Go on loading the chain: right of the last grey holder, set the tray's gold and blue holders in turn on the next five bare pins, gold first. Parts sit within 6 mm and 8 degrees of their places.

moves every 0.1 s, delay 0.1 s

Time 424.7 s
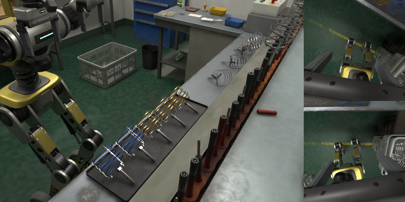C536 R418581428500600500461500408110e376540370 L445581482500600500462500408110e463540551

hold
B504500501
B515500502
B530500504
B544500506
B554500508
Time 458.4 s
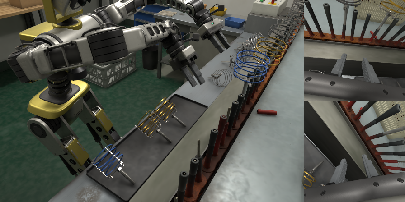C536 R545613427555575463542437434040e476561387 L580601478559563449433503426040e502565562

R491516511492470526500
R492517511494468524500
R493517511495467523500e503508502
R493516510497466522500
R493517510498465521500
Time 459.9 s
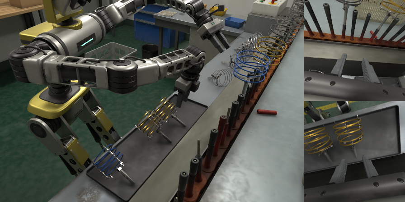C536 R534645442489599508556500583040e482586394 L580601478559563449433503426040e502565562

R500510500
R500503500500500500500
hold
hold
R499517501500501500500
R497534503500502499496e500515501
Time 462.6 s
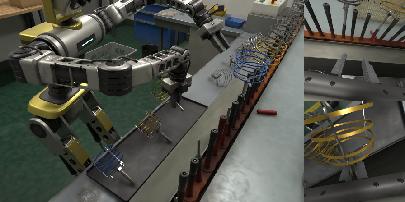C536 R527642437505600498583497555011e479582384 L580601478559563449433503426040e502565562

R493465482495538484500
R494466481497537482500
R494465479499537480500
R494465478501536479500e484473488
R495466476503535478500
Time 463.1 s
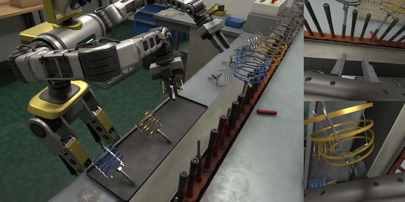C536 R524623426531593480594467492011e472566375 L580601478559563449433503426040e502565562

R497467475504534477500
R499467474506533475500
R501467473507531473500
R503468472509530472500
R505470471511528472500
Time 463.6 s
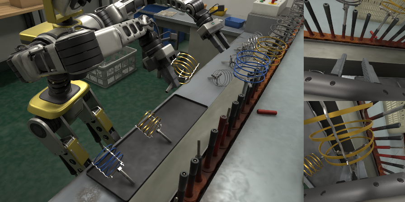C536 R523605412554576463549436440011e463557368 L580601478559563449433503426040e502565562

R508471469512526470500
R511473468513524469500e485499486
R515476468515522468500
R518477468516520467500
R522480468517518467500
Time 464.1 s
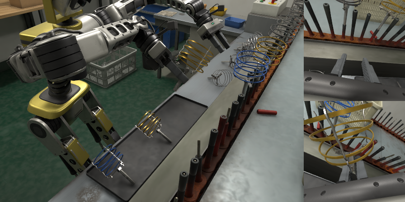C536 R529590395571551451480448417011e456556360 L580601478559563449433503426040e502565562

R525483468517516467500
R531485467516513469500e498517490
R536488465514509473500e500516493
R538492467509505482500e503513497
R536496471504502491500e506511501
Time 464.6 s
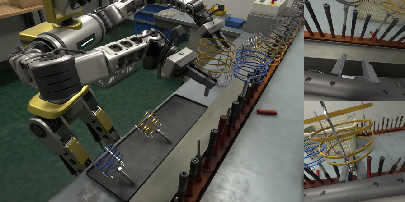C536 R546582377579526444443496418011e454565355 L580601478559563449433503426040e502564562

R528498480e506506503
R519500487500500499500e505503503
R510500494
hold
hold
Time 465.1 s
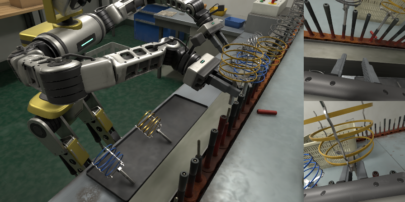C536 R557582369579523444442500419011e457568356 L580601478559563449433503426040e502564562

hold
hold
R500505501
R500510501
R500513500
R500512500
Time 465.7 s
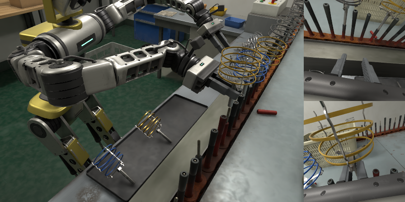C536 R557585370579523444442500418011e457569356 L580601478559563449433503426040e502564562

R500507500
hold
hold
R500515499
R501529499e502511499
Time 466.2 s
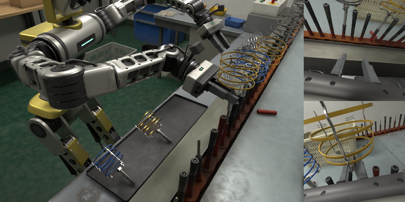C536 R557588369579523444442500418011e457571355 L580601478559563449433503426040e502564562

R501529499
R500519500
R500510500
hold
hold
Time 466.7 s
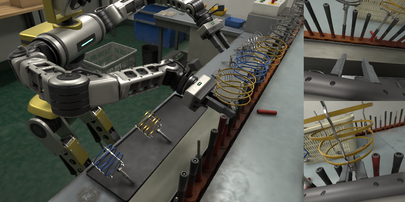C536 R558598369579523444442500418011e458576355 L580601478559563449433503426040e502565562

R500501500500500500510
R500501500500500500508
hold
hold
R495499503
R487500509
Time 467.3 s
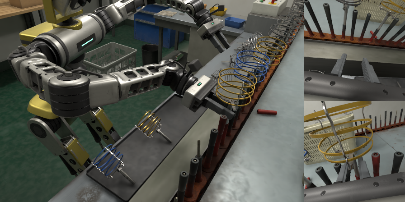C536 R558599369579523444442500418019e459576355 L580601478559563449433503426040e502565562

R477500516500502500500
R468500522500506500500e503494504
R468500522500507500521
R475500517500506500500
R485500510500505500500
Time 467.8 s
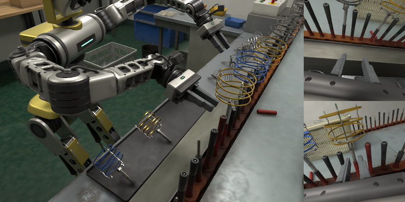C536 R545599378576523439437500422034e459574356 L580601478559563449433503426040e502565562

R493500504
hold
hold
hold
hold
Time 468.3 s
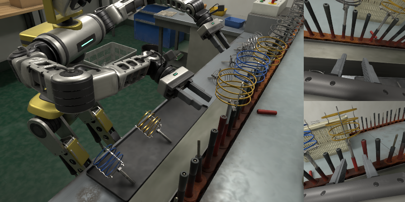C536 R541599380573523436434500425040e460575357 L580601478559563449433503426040e502565562

hold
R489502505499499503500
R478504509497498508500
R470507507492494519500e489489493
R468510502488490530500e484482492
R471512499486487535500e482481492
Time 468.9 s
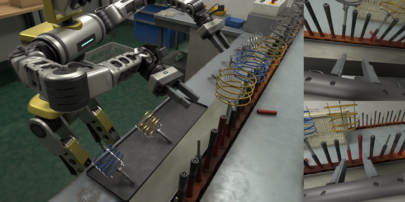C536 R531601383572532438441481422040e458573355 L580601478559563449433503426040e502565562

R476513498485485536500
R478512497486482536500
R479512496488480535500
R479513496489478534500
R479513495489476533500
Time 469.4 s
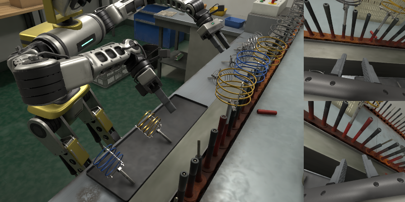C536 R518608381560560448495437422040e447565350 L580601478559563449433503426040e502565562

R479513495490474531500
R480514495492472530500e481496493
R480514495493471530500
R481514495495469528500
R481515495497467527500
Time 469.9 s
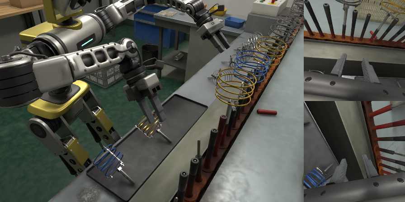C536 R507615378542582462566443450040e437563345 L580601478559563449433503426040e502565562

R481515494498466525500
R481515495499465523500
R482516495501464522500
R483516495503463521500e491507496
R483516495504463519500e492507496
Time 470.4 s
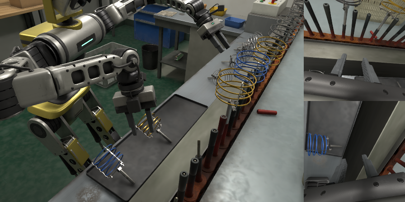C536 R497623375520596482598481507040e429567341 L580601478559563449433503426040e502565562

R484516496506462517500e494509496
R484518496508461516500e495511496
R484522495511461514500e497513497
R484526495511464512500e496515496
R485533494509474508500e497515497
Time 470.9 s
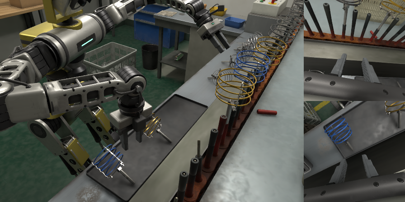C536 R488634373496600502572501569040e426573339 L580601478559563449433503426040e502565562

R488537494505484504500
R493532496502493501500
R497522499501498500500
R499511500
hold
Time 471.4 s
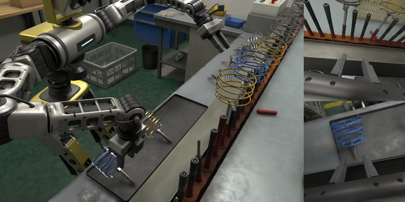C536 R484649371489599508557499582040e425580338 L580601478559563449433503426040e502565562

hold
hold
R499516502
R497534503499500500496
R495544504e508512501
R495543504500500500495e508513501
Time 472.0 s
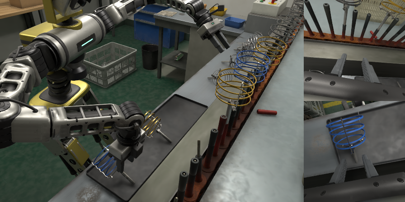C536 R483656371489599508557500582037e426582338 L580601478559563449433503426040e502565562

R496531502e505510501
R498517501
R500506500
hold
R500500500
